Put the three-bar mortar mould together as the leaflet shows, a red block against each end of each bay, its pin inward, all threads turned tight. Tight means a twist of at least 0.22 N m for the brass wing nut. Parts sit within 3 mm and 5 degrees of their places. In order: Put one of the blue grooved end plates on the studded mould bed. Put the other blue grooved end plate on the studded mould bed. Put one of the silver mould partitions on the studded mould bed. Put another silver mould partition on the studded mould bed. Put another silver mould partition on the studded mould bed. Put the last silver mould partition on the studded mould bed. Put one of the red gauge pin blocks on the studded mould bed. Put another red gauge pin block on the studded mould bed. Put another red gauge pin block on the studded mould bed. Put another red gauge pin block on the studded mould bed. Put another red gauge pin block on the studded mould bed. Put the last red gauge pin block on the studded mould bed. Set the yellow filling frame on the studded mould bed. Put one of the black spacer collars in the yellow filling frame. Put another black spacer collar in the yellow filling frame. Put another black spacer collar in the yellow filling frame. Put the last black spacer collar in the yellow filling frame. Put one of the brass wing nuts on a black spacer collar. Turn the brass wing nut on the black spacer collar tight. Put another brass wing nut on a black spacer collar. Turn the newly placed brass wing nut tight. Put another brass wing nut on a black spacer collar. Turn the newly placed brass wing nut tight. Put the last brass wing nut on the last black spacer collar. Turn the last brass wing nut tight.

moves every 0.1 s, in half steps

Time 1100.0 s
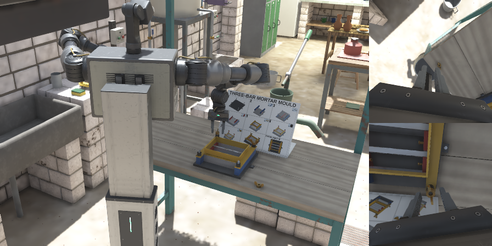C526 R548745730500600500401500516045e591650697 L407716740500600500598500521019e353621749

R521482530500470500500
R534494547500468500500
R546500533500468500500
R552500506500470500500
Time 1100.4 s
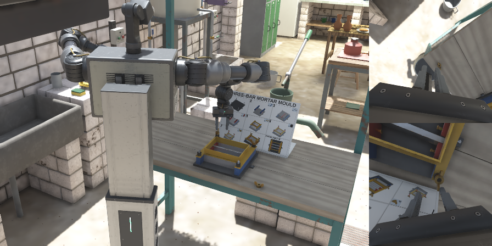C526 R556744737499600500400499493046e592647697 L407717740500600500598500521019e353621749

R544500473499470498500
R529500448501468498500
R500500442500468500500e520490467
R475500449500470500500
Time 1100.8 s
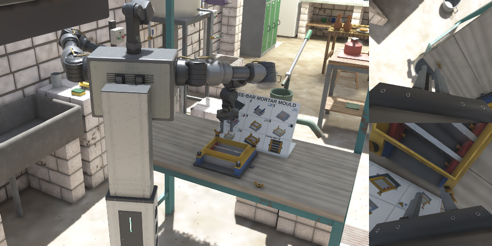C526 R560744729500600500404500473045e596646690 L407716740500600500598500521019e353621749

R451500480500470500500
R440502508498468501500
R445500540498468501500
R459500561500470500500
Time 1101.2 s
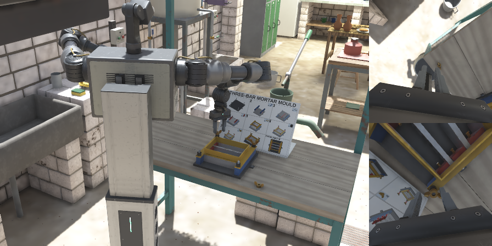C526 R549744731500600500413500450045e592647696 L407716740500600500598500521019e354621749

R486498568500470500500
R513500561500468500500
R539500535502470499500
R554500508502470501500
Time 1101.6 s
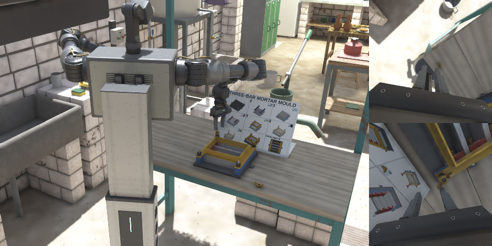C526 R552744741500600500427500432046e588646702 L406717740500600500598500521019e353621749

R553500475502470499500e529482463
R537500454500468500500e530486458
R508500446500468500500e522492467
R476500453500470500500e512498482
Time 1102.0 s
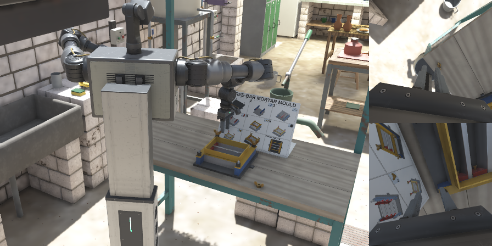C526 R558744732500600501444500417045e594644695 L407716740500600500598500521019e353621749

R449500473499470498500
R431502496498468499500
R430500526498468501500
R444500547501468502500
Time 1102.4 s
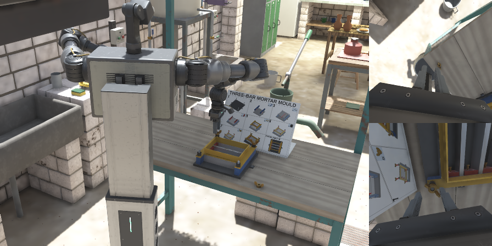C526 R547744732500600500462500408045e589645701 L407716740500600500598500521019e354621749

R476500556500470500500
R509500554500470500500
R537498537501470502500
R556500514501468502500
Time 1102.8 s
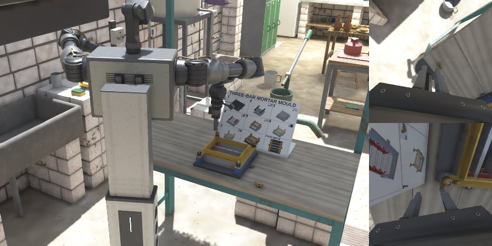C526 R547744742500600499484499401046e585645706 L406717740500600500598500521019e354621749

R554500485502470499500
R541502462502470499500
R508502448499468498500
R477500446499468498500e509494489
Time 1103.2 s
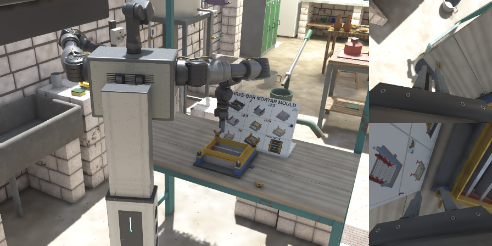C526 R553745735500600500509500400045e591644699 L407716740500600500598500521019e353621749

R447500459500468500500
R431500478500470500500
R431500507500470500500 L500500500
R446500531500470500500
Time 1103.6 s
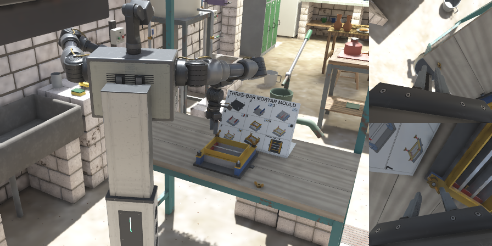C526 R541745732500600500531500405046e587645704 L407716740500600500598500521019e354621749

R474500549500468500500
R505500555500468500500
R535500544500470500500 L500500500
R554500522501470502500
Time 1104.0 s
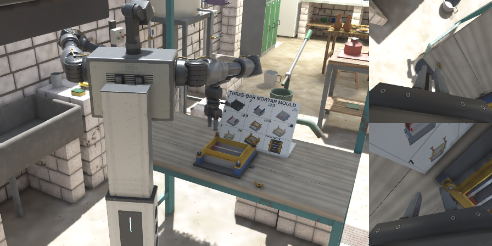C526 R543745741500600500552500414045e583644709 L407717740500600500598500521019e354621749

R554500493500468500500e529486469
R540500464500468500500e532484464
R511500443502470499500
R486500433500470500500
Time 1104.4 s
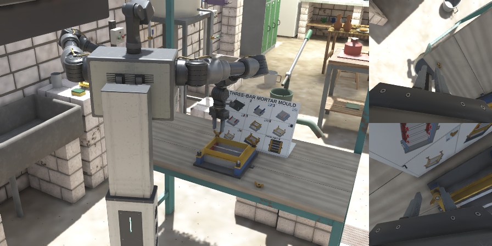C526 R549745734500600501570500428045e589642703 L407717740500600500598500521019e354621749

R457500443500468500500
R448500461500468500500
R480502487500470500500
R523506508498470501500
